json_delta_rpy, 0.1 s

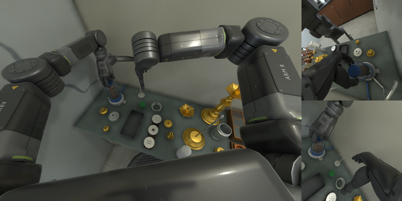R 433 -21 304, 0 0 -100, 100 0 0, 96, tips 15 -12 123, 21 106 124, 4 106 125, -13 107 122, -28 104 102. L 555 183 207, 22 1 -98, 97 4 22, 49, tips 15 -15 124, 24 -79 125, 7 -79 125, -10 -41 66, -22 -39 59. Base. Head -8 55. Camera 65 -11 644, 57 -8 -82, -15 -99 0

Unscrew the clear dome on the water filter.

{"left": {"position": {"x": 0.3, "y": 0.4, "z": -0.5}}}
